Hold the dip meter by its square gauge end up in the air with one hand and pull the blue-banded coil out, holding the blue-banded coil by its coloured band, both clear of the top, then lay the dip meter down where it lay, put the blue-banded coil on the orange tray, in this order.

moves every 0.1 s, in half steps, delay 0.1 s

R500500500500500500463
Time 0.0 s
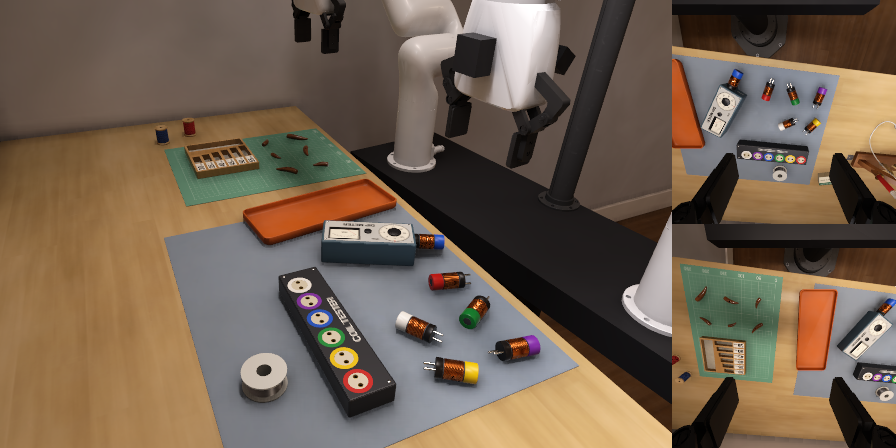C532 R490551475500600500552500415089e519511575 L543559382500600500552500415089e649500378

R505504497 L495504505500502498500
R511510490500498500500 L489510512503506497500
R524520477500494500500 L473524524504514493500
R539532462500492500500 L458538537507520487500
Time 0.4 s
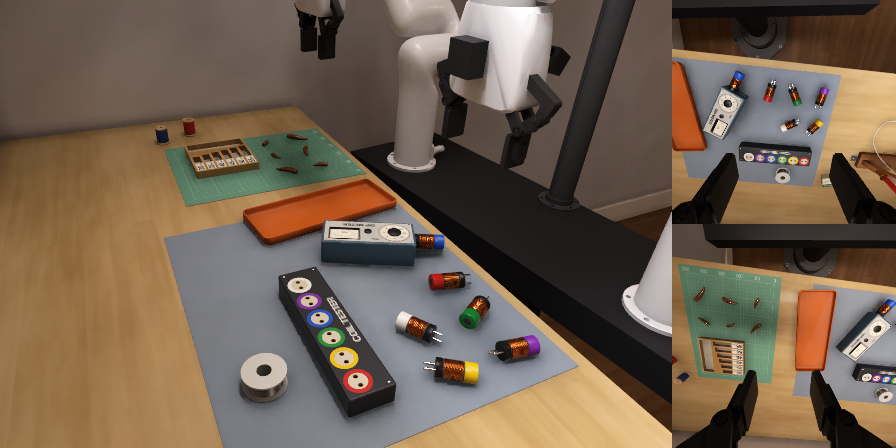C532 R490552475500600500553500415055e519510574 L542559383501600501551500414089e648500379

R553544448500488500500 L443550551509528482500
R559554439500486500500 L436556558509532480500
R558550443500486500500 L439552552507530481500
R549542455500490500500e493492469 L450544543506524485500
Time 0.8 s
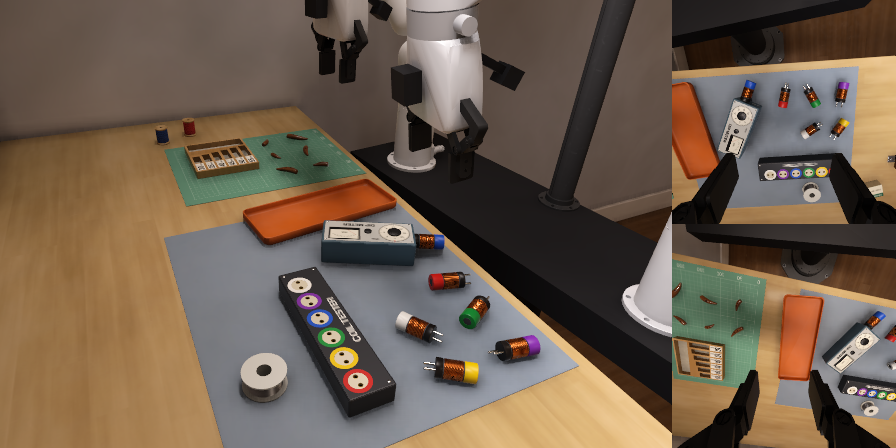C532 R501561464500600501559500420052e518508569 L531569393514599505533500406089e631496391

R536532464498492500500 L460534535503518488500e423518573
R534530465498492500500 L464532528503516488500e433520534
R539532462498492500500 L460536535503518486500e429524502
R542536459498492500500 L457540538504522485500e423528480
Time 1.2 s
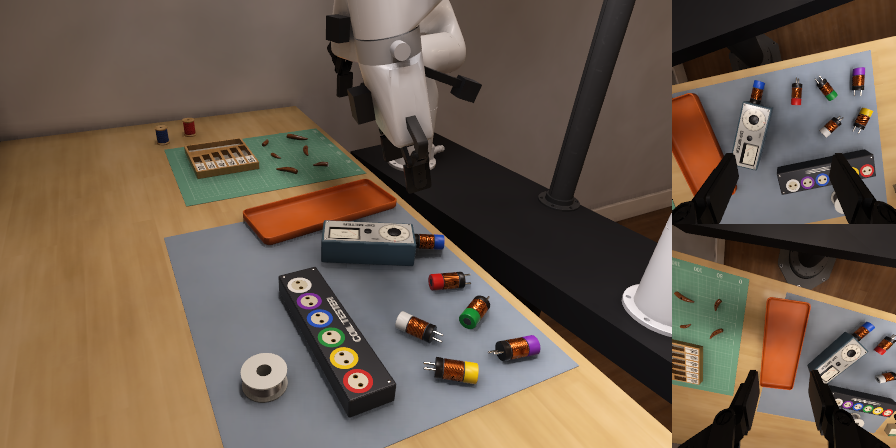C532 R508567458500600501564500423052e517506563 L523575399523597504522499402089e614499407

R546538456498490500500 L451542537504522485500e416536474
R544538456500490500500 L444550548504526483500e405550477
R544538456500490500500 L438562554503526482500e392568487
R536532464500492500500 L441572553502522484500e400574497
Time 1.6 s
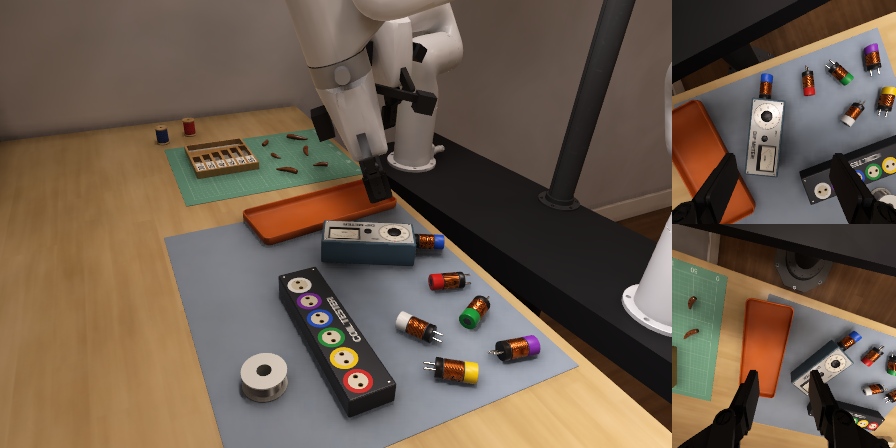C532 R516574450500600500568500427052e519503556 L514583407533594502507500400089e598506404

R525520475498494500500 L450572543501514490500
R511508488 L466554528
L478538521
L489520512
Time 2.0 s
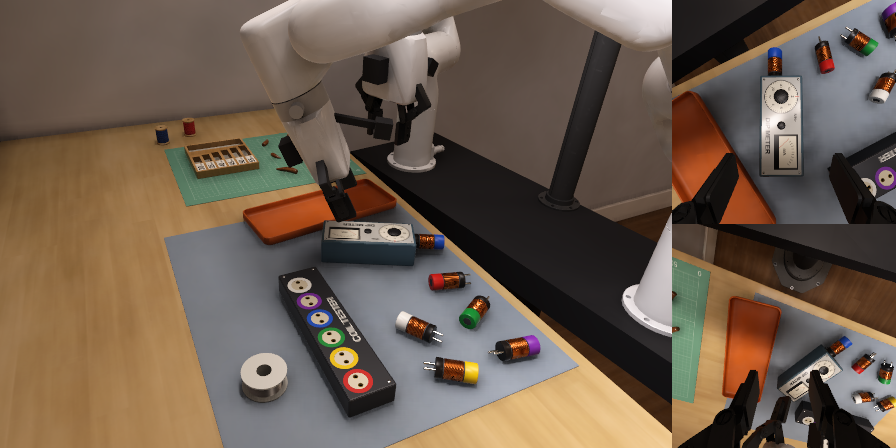C532 R521578444500600501571500430052e521501550 L504597415541591499496500400089e582519404

L495508505
R500500500
hold
hold
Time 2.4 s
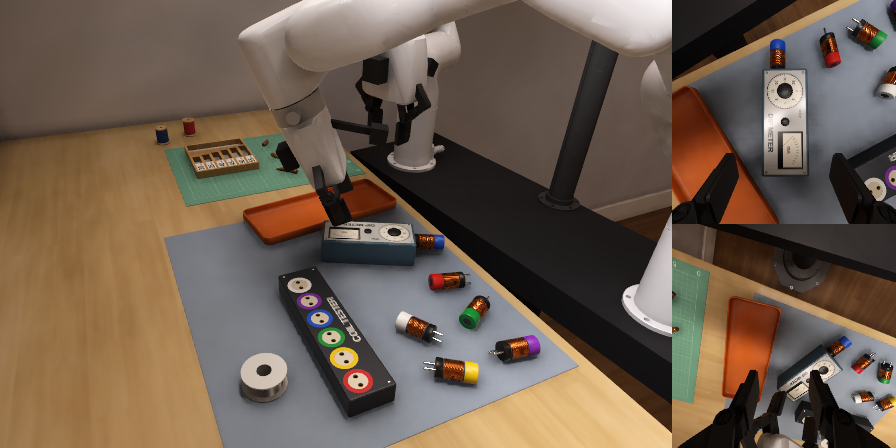C532 R521578444500600500571500430052e521501550 L503599416541591499496500400089e580520404

L500514500
L500530500
L500554498
L500566498
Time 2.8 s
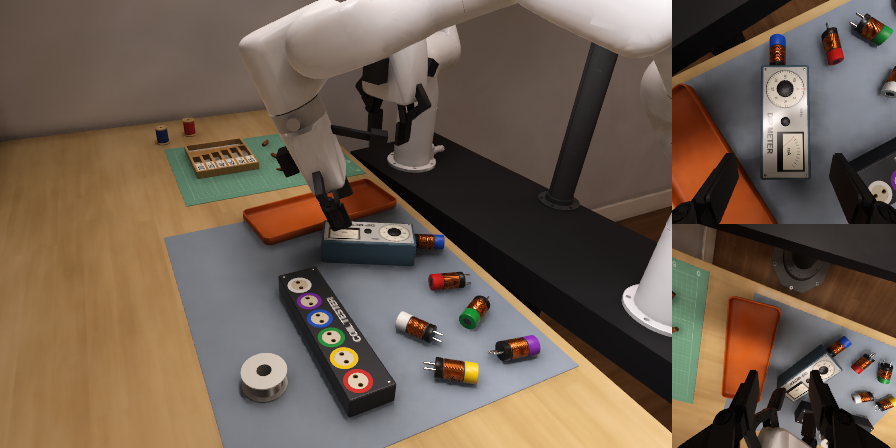C532 R521578444500600500571500430052e521501550 L503602416541591499496500400089e580520404

L500566498
L500558500
L500538500
L500524500
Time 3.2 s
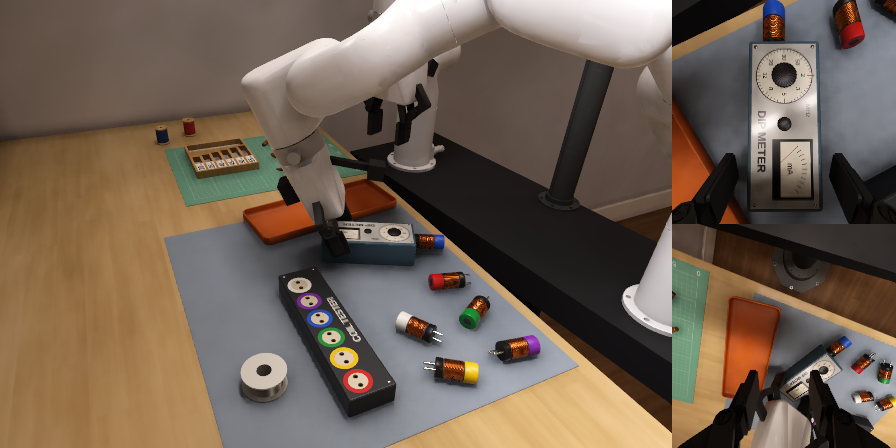C532 R521578444500600500571500430052e521501550 L503614416541591499496500400089e578523404

hold
L498502500
hold
L500500500500500500460
L500500500500500500460
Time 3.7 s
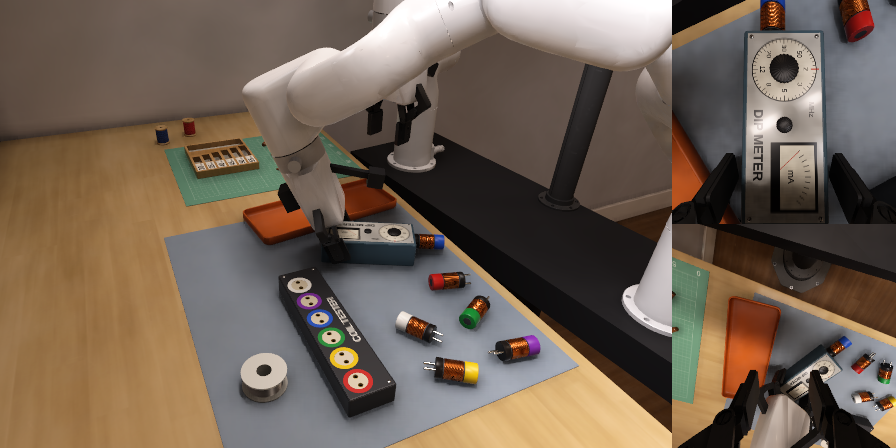C532 R521578444500600500571500430052e521501550 L503616416541591499496500400089e577524404

L500500500500500500460
L500500500500500500460
L500500502500500500490
L500500502500500500490
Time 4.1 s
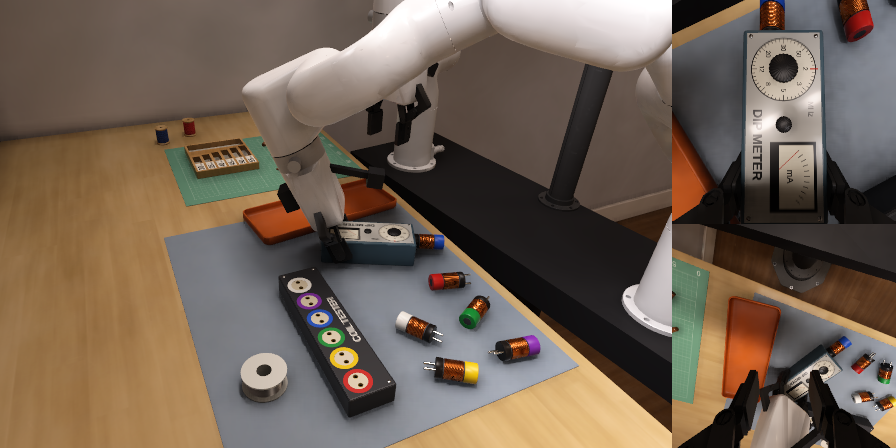C532 R521578444500600500571500430052e521501550 L503616416541591499496500400064e577524404

L500494502500498500490
L500484502500496500500
L500464502500490500500
L497438497500484500500
L491426494500474498500
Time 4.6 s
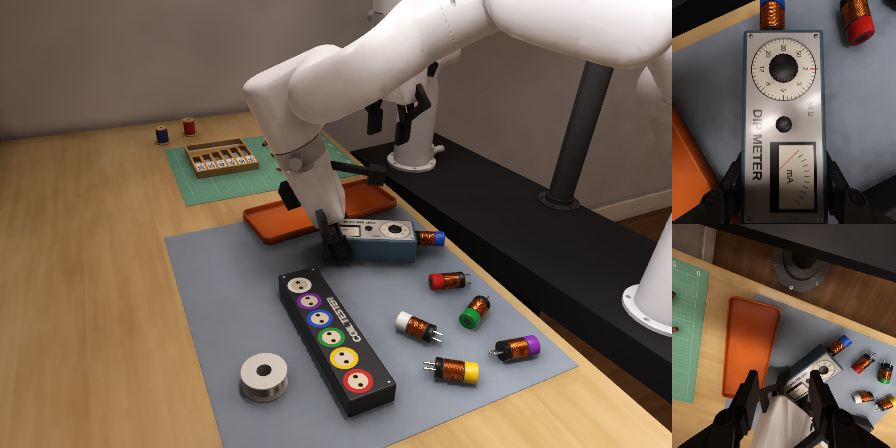C532 R521578444500600500571500430052e521501550 L503614416540592500499500400064e578523404

L486430492500466498500
L482444491500460498500
L482458489500458498500
L481466487500458498500
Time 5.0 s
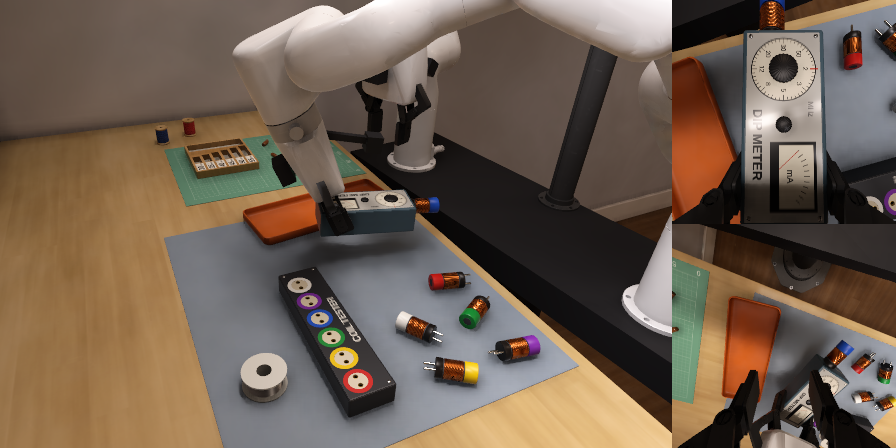C532 R521578444500600500571500430052e521501550 L501602415539592508520500402064e580521402

L477470486500456498500
L476474488500458498500
L478476490500458498500
L478474488500460498500
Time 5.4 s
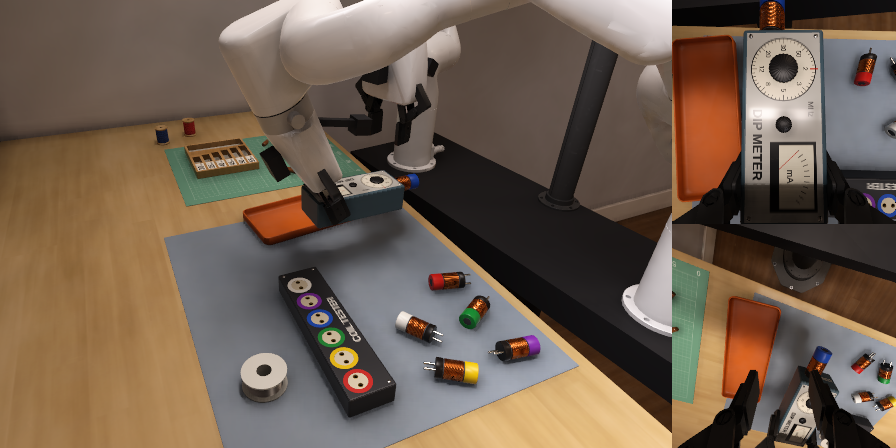C532 R521578444500600500571500430052e521501550 L497596413535592519548500412064e579521399

L480476489502464499500
L484480492502470499500
L491488494502480500500
L494490499500488500500
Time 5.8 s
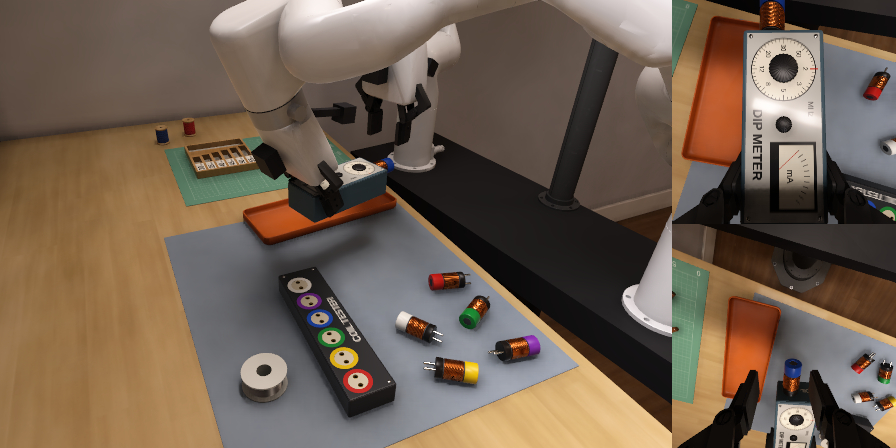C532 R521578444500600500571500430052e521501550 L493592411530591527568500426064e579521397

hold
hold
L502498500502502499500
hold
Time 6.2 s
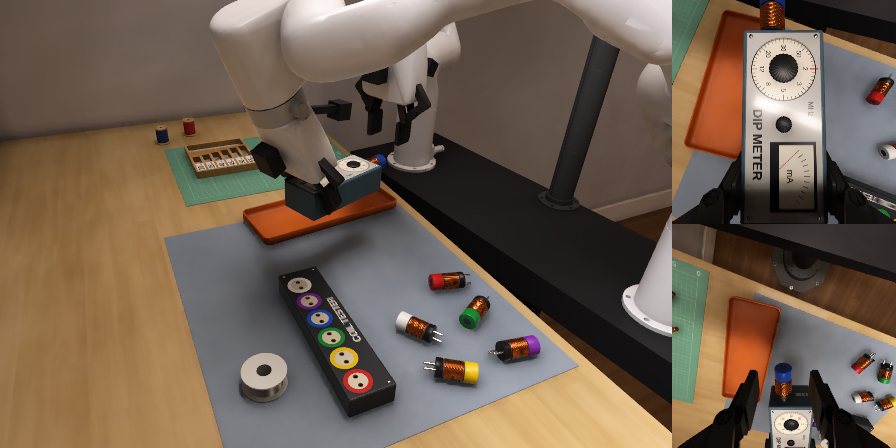C532 R521578444500600500571500430052e521501550 L492591410528592528572500430064e580521397

L500498500502500499500
R498502500 L500498500
R495508495
R492518492
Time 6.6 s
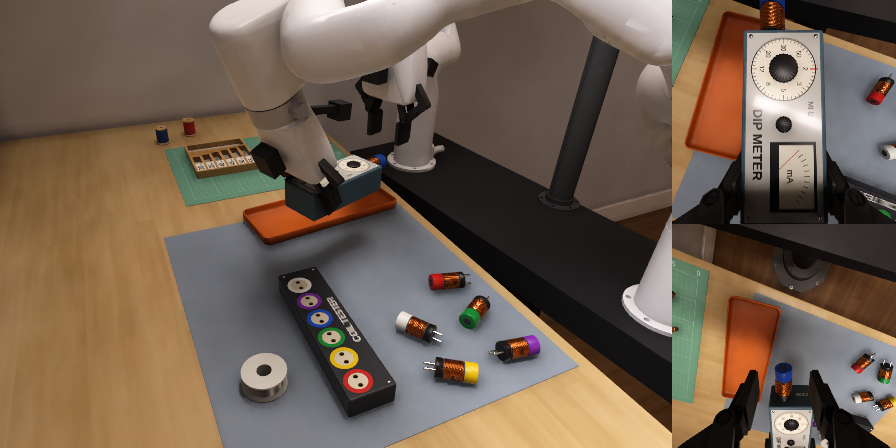C532 R521578444500600500571500430052e521501550 L492591411528592529571500430064e580521397

R487530486500500502500
R485542488
R488544491
R495540495498500500500
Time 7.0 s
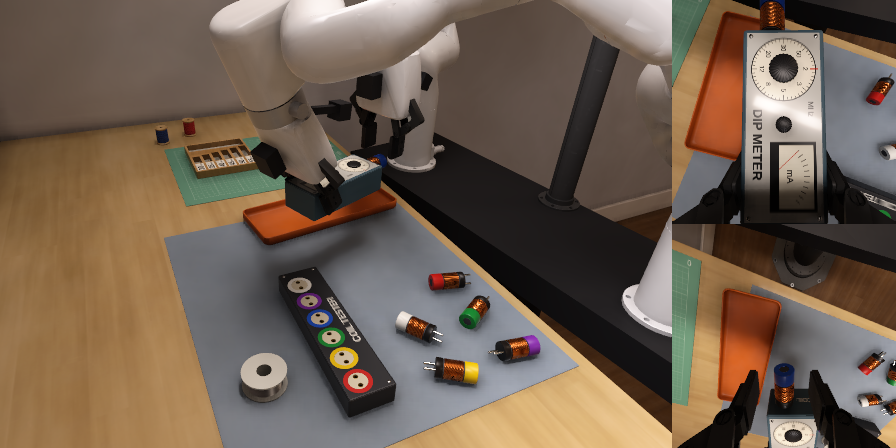C532 R519585442499600500571501430052e523500546 L492591411528592529571500430064e580521397

R497528497
R500520500
hold
hold
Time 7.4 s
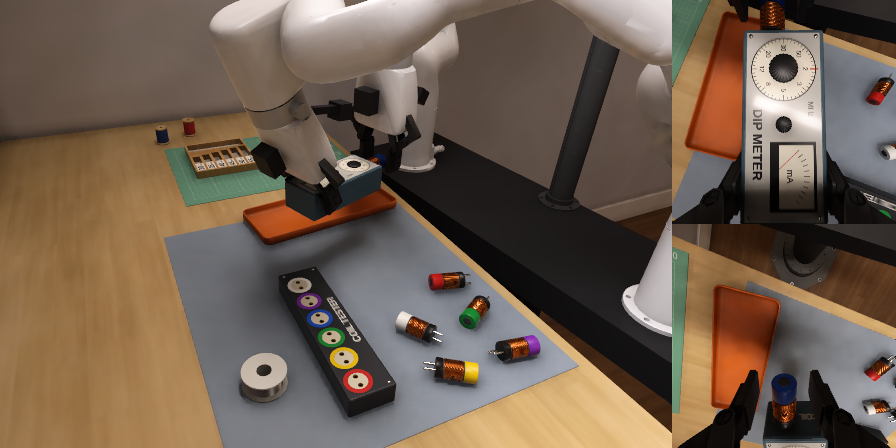C532 R518590441500600500571500430052e525500544 L492591411528592529571500430064e580521397

hold
R502500500500500500460
R502500500500500500460
R500500500500500500460
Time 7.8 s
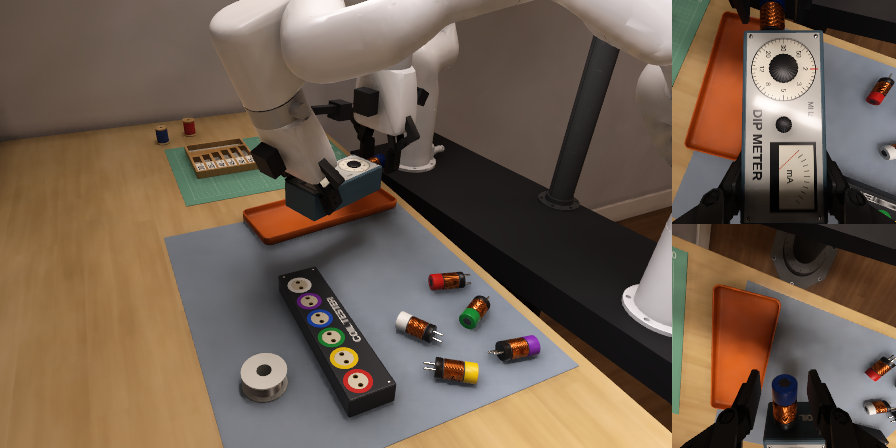C532 R518590441500600499571500430042e525500544 L492591411528592529571500430064e580521397

R500500500500500500466
hold
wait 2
R503500503
R506500508
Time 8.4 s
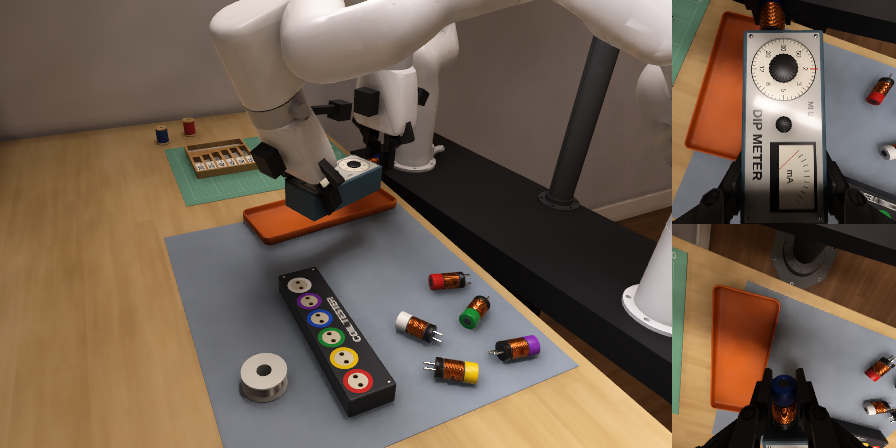C532 R518590441500600499571500430023e525500544 L492591411528592529571500430064e580521397

R511500513
R516500517
R525502523
R530502526 L495498486500498500500
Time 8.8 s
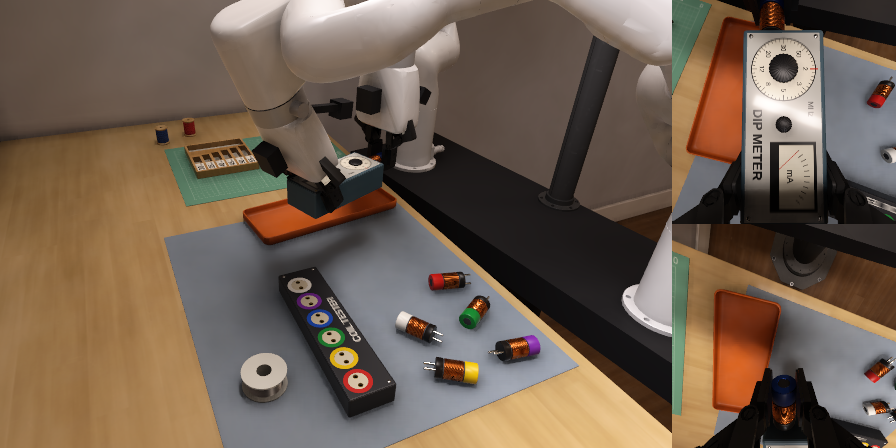C532 R519590443499600499571500429023e524500546 L493591413529591529571500429064e580521397

R532504529
R522500520
R508498510
hold
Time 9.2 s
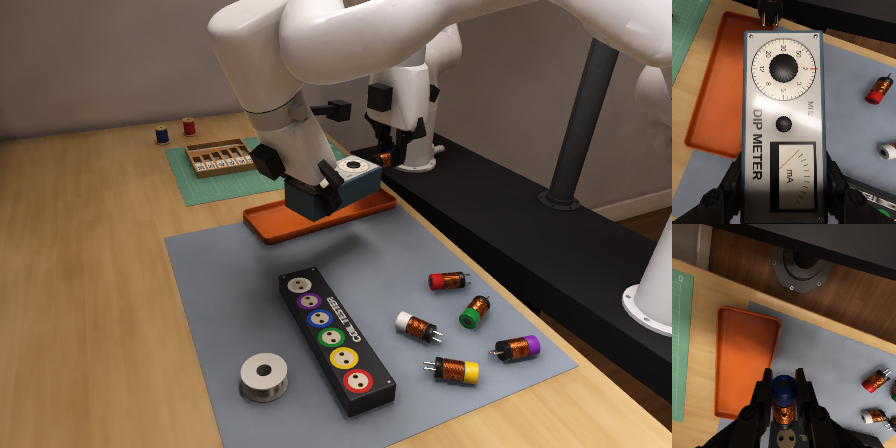C532 R524590447500600499571500430023e522501551 L492591410528591529571500430064e579521396

hold
hold
hold
R498500501 L503498503500504498500
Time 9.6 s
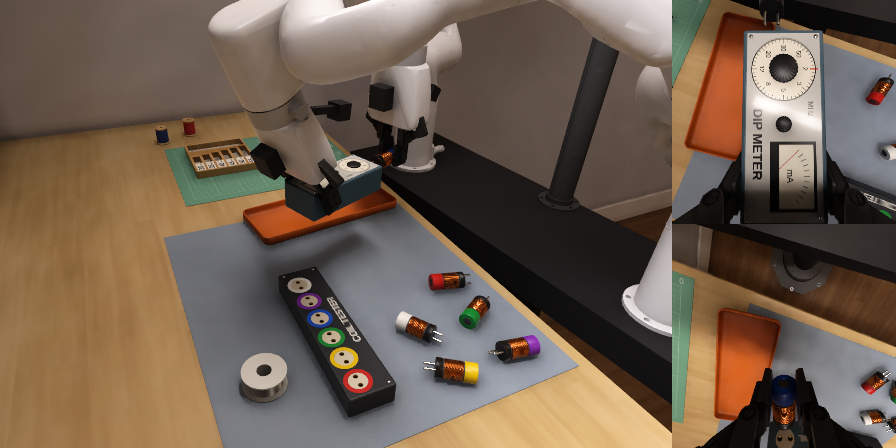C532 R524590448500600499571500430023e521502551 L492591410528591529571500430064e579521397

R495502505 L505502503500510498500
R491506512 L511508507500520500500e499502512
R487510517 L514514508500528500500
R479514524 L518516509500534500500
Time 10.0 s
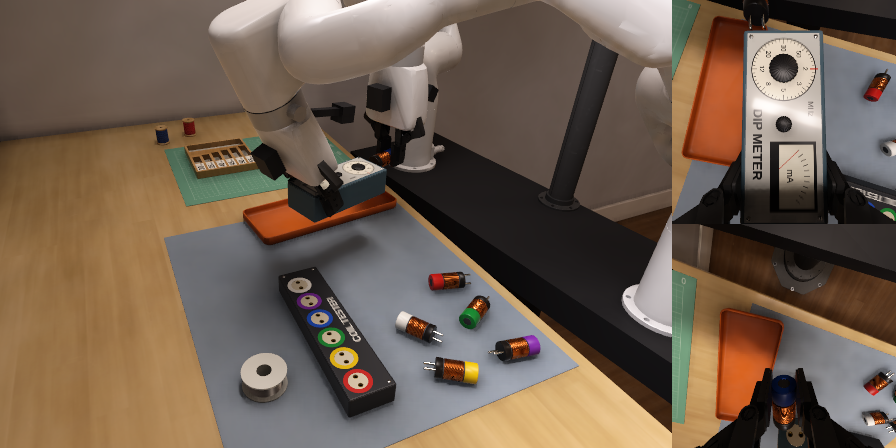C532 R523591449500600500571500430023e521502552 L494593411531591526565500424064e579522397

R475518526e485512525 L519518507500538498500
R471522532e485512527 L522520510500538498500
R471526532e487512526 L521520514502540499500
R476530529 L520518511500540500500
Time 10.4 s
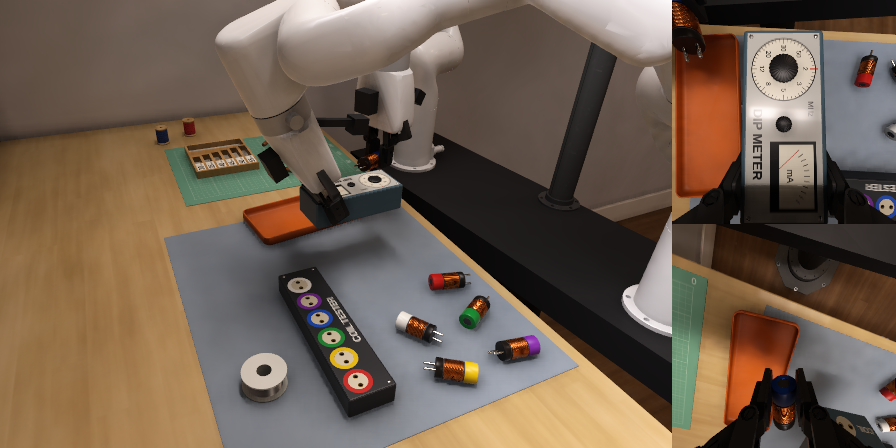C532 R518594454500600500571500430023e519504557 L497597413537591518544500410064e579522400

R480530520 L518524511500540498500
R488528513 L520530509500540498500
R492524508 L520536511500540498500
R497518505 L516546508500536500500
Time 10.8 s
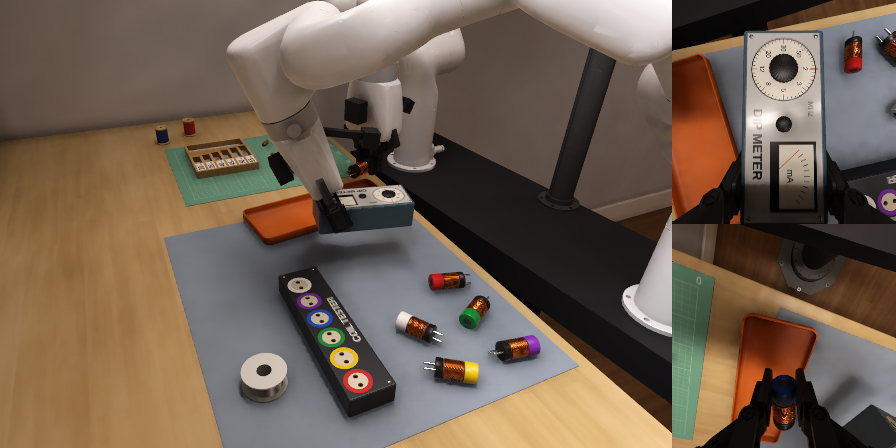C532 R515600458500600500571500430023e518505560 L501602415540591508518500402064e579522402

R498510501500500500500 L513554507500532500500
L508556502500522500500
L504550501500514498500
L500532500
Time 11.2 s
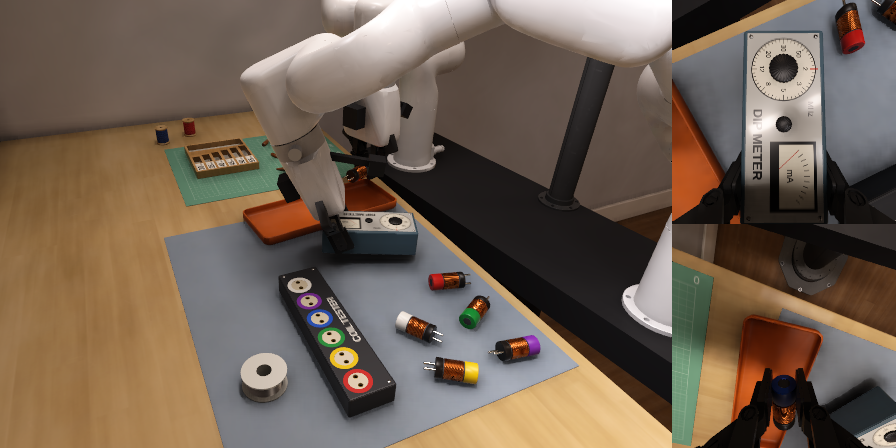C532 R515602459500600500571500430023e518505559 L503613416541591500499500400064e578522403

L500520500500504498500
L500510498
L498500500
hold
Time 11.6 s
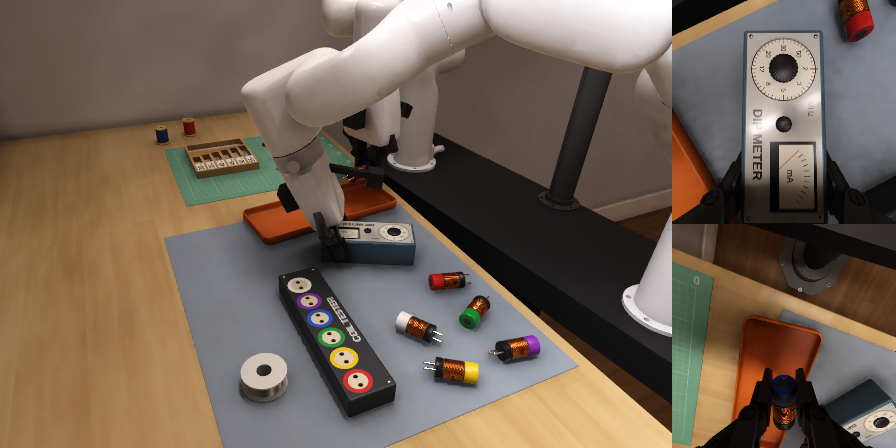C532 R515602459500600500571500430023e518505559 L503616416541591499496500400064e577524403

hold
L502502500500500500524
hold
hold
hold
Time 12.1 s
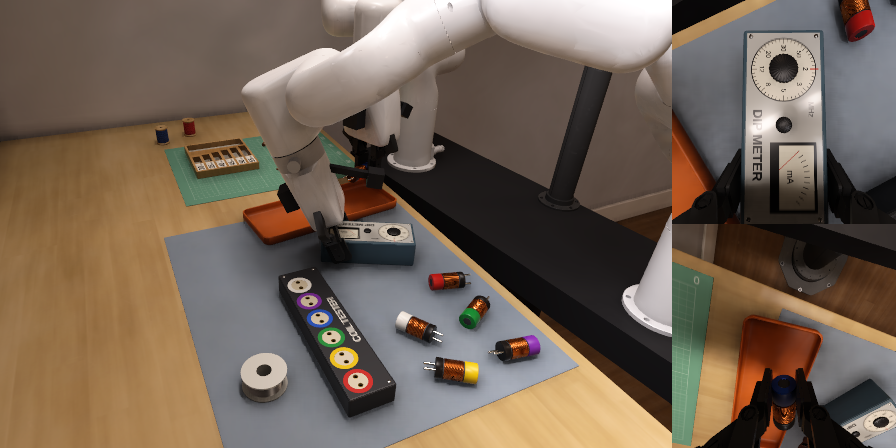C532 R515602459500600500571500430023e518505559 L503616416541591499496500400078e577524404

hold
hold
L500494498
L500480500
R496506499 L500454498
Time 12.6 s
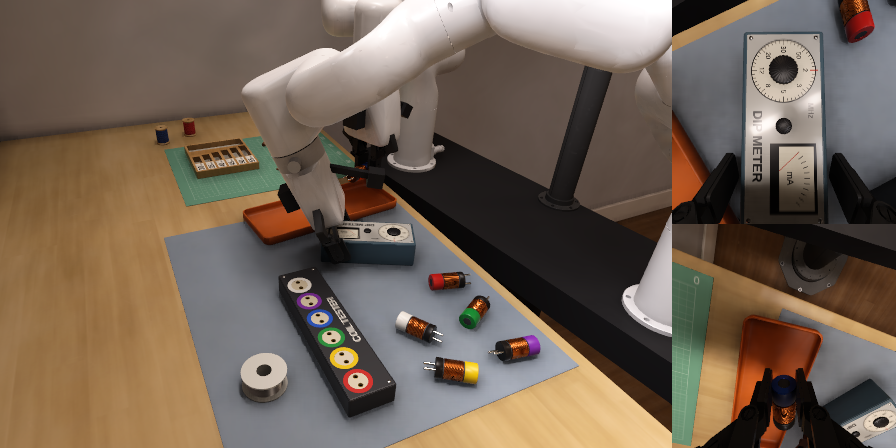C532 R515602459500600500571500430023e518505559 L503616416541591499496500400089e577524403

R486512497 L500426500
R473528493 L511408488500496500500
R459544490 L527406474500488500500e542456496
R461556492 L546418458500482500500
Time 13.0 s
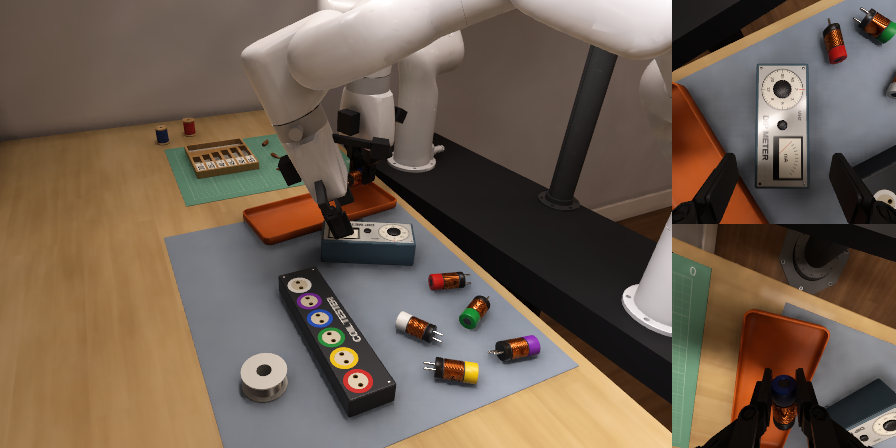C532 R511606458500600500571500430023e519504557 L505602415540591499498500400089e580520403

R473556493 L559432449500478500500
R488544497 L556450452500480498500
R496530499 L541466461500484498500
R498516500 L524482479
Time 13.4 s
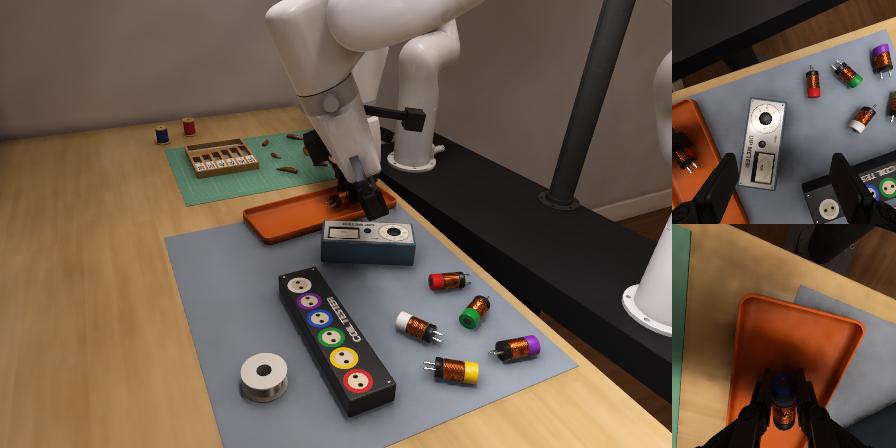C532 R507615457500600500571500430023e521501548 L515589406540592505511500401089e592510401

hold
L503496497498498500500
hold
hold
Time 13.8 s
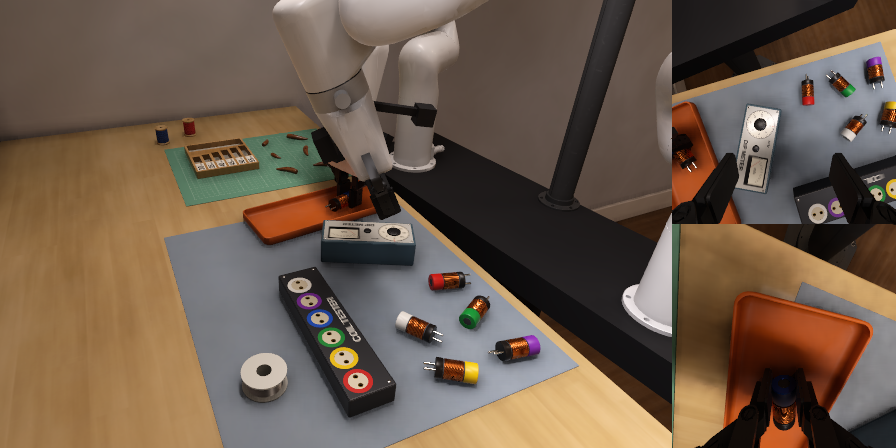C532 R507617457499600500571500430023e521501546 L517588404540591506514500401089e595508400

R500500500500500498523
hold
hold
hold
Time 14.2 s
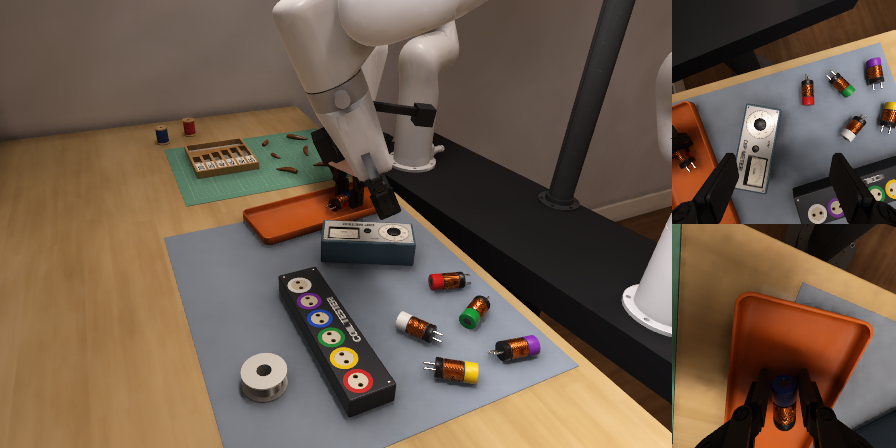C532 R507617457500600500571500430032e521501546 L517588404540591505514500401089e595508400

hold
hold
R500498500
R500488500
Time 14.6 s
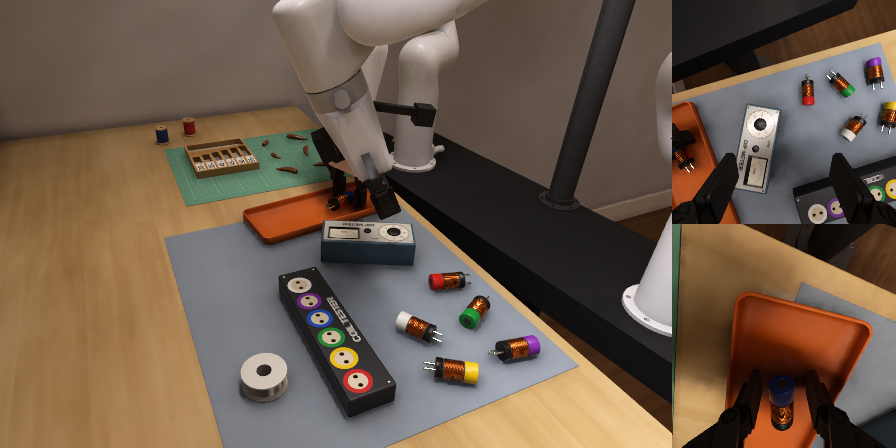C532 R507617457500600500571500430046e521501546 L517588404540591505514500401089e595508400

R500472500
R500442500e489510543
R500416500e486514554
R499396498e488516555
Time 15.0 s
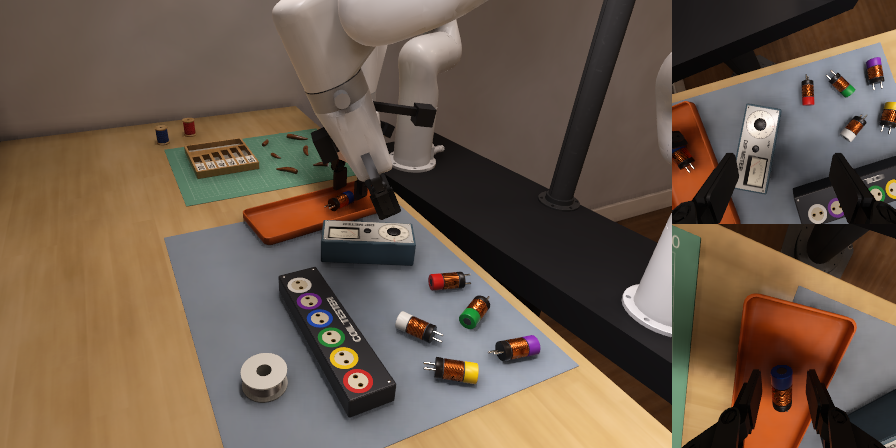C532 R507609457500600499571499430046e520502551 L517588404540591505514500401089e595508400

R500396500502500500500e493514544
R500416500e495510528
R500442500
R500472500
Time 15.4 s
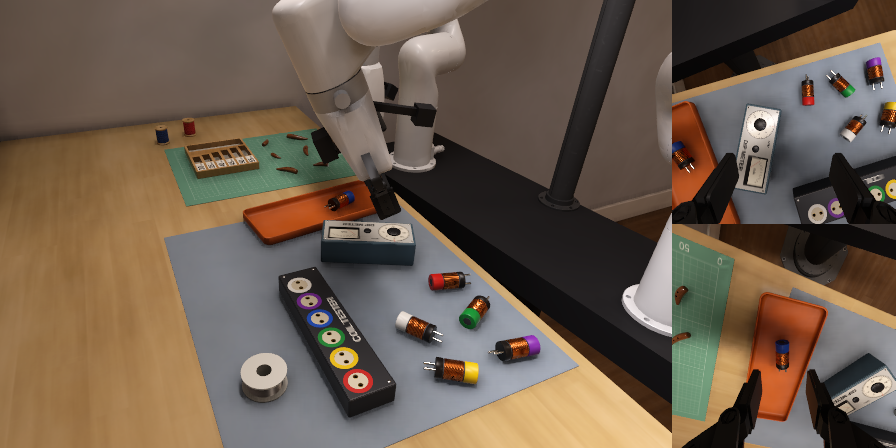C532 R507593457500600499571499430046e518505560 L517588404540591505514500401089e595508400

hold
hold
hold
hold
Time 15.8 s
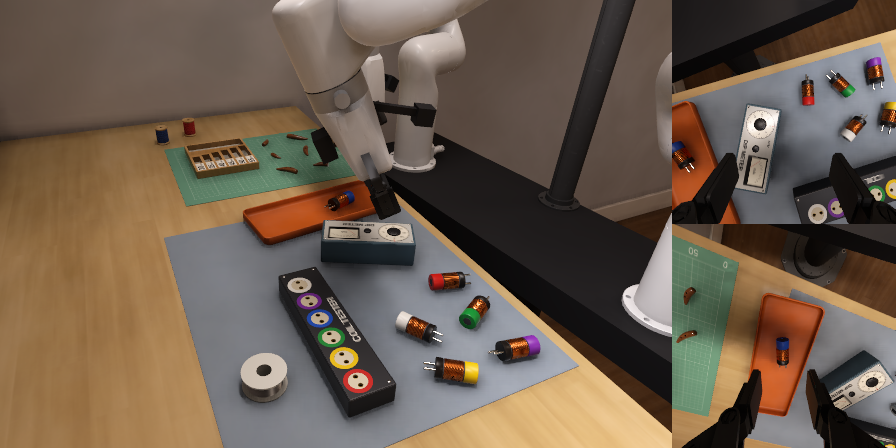C532 R507589457500600500571500430046e518505561 L517588404540591505514500401089e595508400

hold
hold
hold
hold
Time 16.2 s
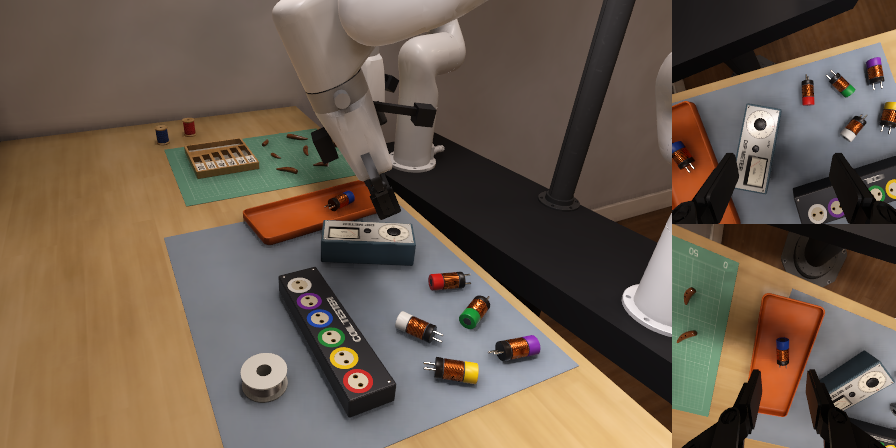C532 R507589457500600500571500430046e518505561 L517588404540591505514500401089e595508400

hold
hold
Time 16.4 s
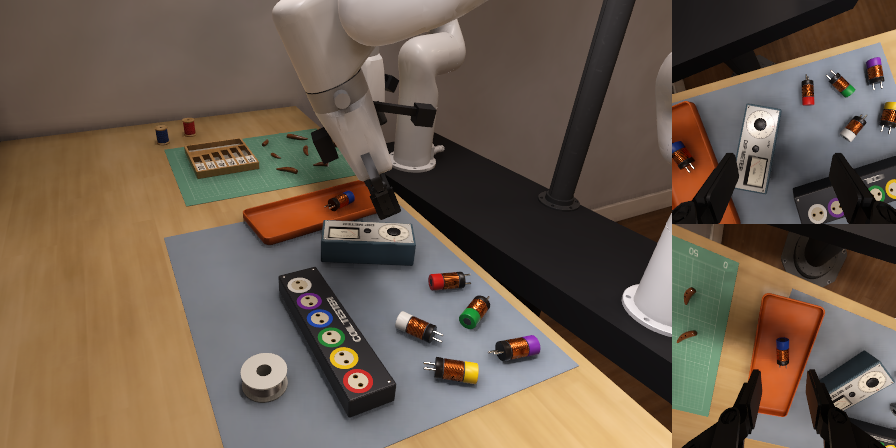C532 R507589457500600500571500430046e518505561 L517588404540591505514500401089e595508400

hold
hold
hold
hold
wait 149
done
